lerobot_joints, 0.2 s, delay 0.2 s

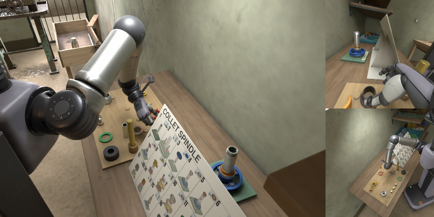R joints 121 16 14 103 122 78 48, 377 -287 109, 12 -61 -78, -98 -19 0, 44, tips 12 1 104, 13 77 105, 6 37 62, -8 34 55. Torso joints 843. Base. Camera -295 -461 730, 76 17 -62, 21 -98 -1
{"j1.pos": 120.6, "j2.pos": 16.0, "j3.pos": 14.2, "j4.pos": 102.6, "j5.pos": 121.7, "j6.pos": 78.4, "j7.pos": 47.7, "grip.pos": 54, "thumb_x.pos": 12.3, "thumb_y.pos": 0.7, "thumb_z.pos": 104.5, "index_x.pos": 12.7, "index_y.pos": 77.0, "index_z.pos": 105.4, "middle_x.pos": 5.6, "middle_y.pos": 36.6, "middle_z.pos": 62.2, "ring_x.pos": -8.5, "ring_y.pos": 33.8, "ring_z.pos": 55.3, "t1.pos": 843.1, "forward.pos": 0.0, "left.pos": 0.0, "turn_left.pos": 0.0}

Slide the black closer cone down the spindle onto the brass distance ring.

{"j1.pos": 117.8, "j2.pos": 14.3, "j3.pos": 15.5, "j4.pos": 103.2, "j5.pos": 121.4, "j6.pos": 76.4, "j7.pos": 50.3, "grip.pos": 54, "thumb_x.pos": 12.3, "thumb_y.pos": 0.1, "thumb_z.pos": 104.4, "index_x.pos": 12.8, "index_y.pos": 77.2, "index_z.pos": 105.4, "middle_x.pos": 5.6, "middle_y.pos": 36.6, "middle_z.pos": 62.3, "ring_x.pos": -8.5, "ring_y.pos": 33.8, "ring_z.pos": 54.6, "t1.pos": 843.2, "forward.pos": -0.1, "left.pos": -0.1, "turn_left.pos": 0.0}
